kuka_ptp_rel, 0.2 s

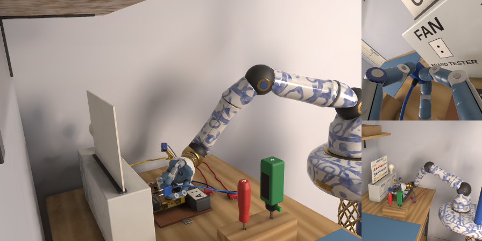R joints 19 66 -14 82 115 84 14, 717 -83 113, 76 65 -6, 20 -31 -93, 13, tips 0 -19 146, 4 2 140, -13 16 146. Torso joints 526. Base. Camera 1015 659 520, -42 -87 -26, -89 45 -6

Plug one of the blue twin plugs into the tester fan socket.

PTP_REL {A1 0.08, A2 4.91, A3 0.65, A4 -7.01, A5 1.81, A6 0.56, A7 3.34}
GRIP(0.1)
SET_torso({t1 1.1})
